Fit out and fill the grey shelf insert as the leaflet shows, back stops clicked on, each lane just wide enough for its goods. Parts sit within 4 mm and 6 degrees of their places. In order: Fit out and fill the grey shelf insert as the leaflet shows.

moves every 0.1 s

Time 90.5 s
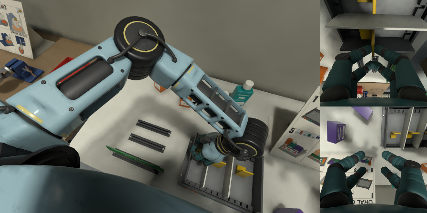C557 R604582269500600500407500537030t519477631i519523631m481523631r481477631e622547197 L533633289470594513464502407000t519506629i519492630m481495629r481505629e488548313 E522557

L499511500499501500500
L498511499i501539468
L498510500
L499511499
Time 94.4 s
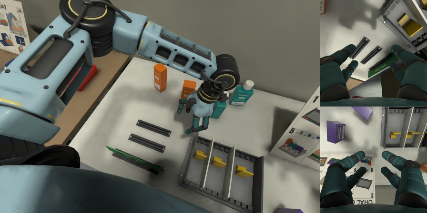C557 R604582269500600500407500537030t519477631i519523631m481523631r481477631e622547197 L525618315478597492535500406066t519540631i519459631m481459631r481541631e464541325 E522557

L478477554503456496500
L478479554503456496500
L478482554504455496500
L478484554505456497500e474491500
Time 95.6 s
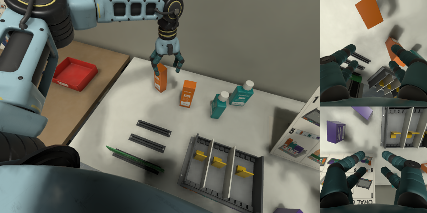C557 R604582268500600500407500537030t519477631i519523631m481523631r481477631e623547197 L506607367501600494596501527066t519540631i519459631m481459631r481541631e444538326 E522557

L482508546506461502500
L486515538505468502500
L490519524504479502500
L495520512
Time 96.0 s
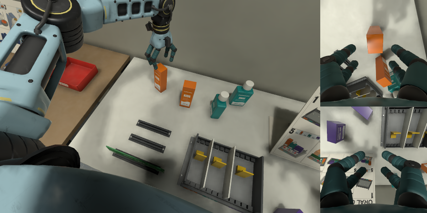C558 R604582268500600500407500537030t519477631i519523631m481523631r481477631e622547196 L501610381500600498579501562066t519540631i519459631m481459631r481541631e449541327 E522557

L498515504
L499508500501499500500
hold
hold
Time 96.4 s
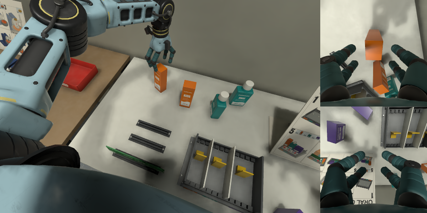C558 R604582268500600500407500537030t519477631i519523631m481523631r481477631e622547196 L501614382500600500577500564066t519540631i519459631m481459631r481541631e449543327 E522557

L499500499
hold
L499503499t500495500i500505500m500505500r500495500
L499508498500501500500
L499515498t500495500i500505500m500505500r500495500
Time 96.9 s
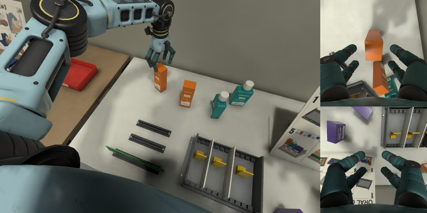C557 R604582268500600500407500537030t519477631i519523631m481523631r481477631e622547196 L501615382500600500577500564059t519537631i519462631m481462631r481538631e450544327 E522557

L499520498t500495500i500505500m500505500r500495500
L499522499t500495500i500505500m500505500r500495500
L499519499t500495500i500505500m500505500r500495500
L499514499t500495500i500505500m500505500r500495500
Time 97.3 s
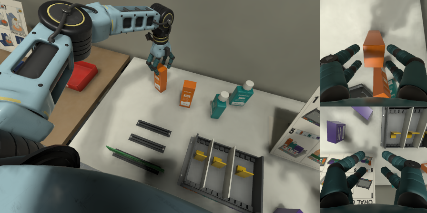C558 R604582268500600500407500537030t519477631i519523631m481523631r481477631e622547196 L501621382500600499577501564049t519532631i519467631m481467631r481533631e451547327 E522557

Lt500495500i500505500m500505500r500495500
Lt500495500i500505500m500505500r500495500
Lt500495500i500505500m500505500r500495500
Lt500495500i500505500m500505500r500495500
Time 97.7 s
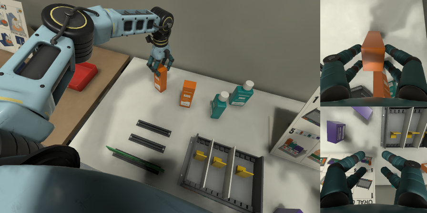C557 R604582268500600500407500537030t519477631i519523631m481523631r481477631e622547196 L501623382500600500577500564038t519526631i519472631m481472631r481528631e451548327 E522557

Lt499500500i500501500m500505500r500495500
Lt500497499i500504499m500503499r500497499
Lt500493497i500511497m500510497r500490497
L499499499t500488496i500518495m500517495r500484495
L499492498t500487496i500520494m500519494r500481494
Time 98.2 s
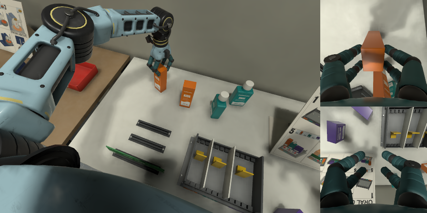C558 R604582268500600500407500537030t519477631i519523631m481523631r481477631e622547196 L501623382500600500577500564035t519524630i519474631m481474631r481525631e451548327 E522557

L499482496r500482495
L502468487500499500500e492478499
L506458475500497500500r500483495
L512457459500494500500
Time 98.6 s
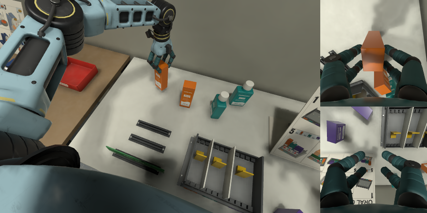C558 R604582268500600500407500537030t519477631i519523631m481523631r481477631e622547196 L502614377500600500576500565034t519524630i519474631m481474631r481524631e448542327 E522557

L516462446500492500500
L519468437499491500500
L520471433499491500500
L521473432499491500500
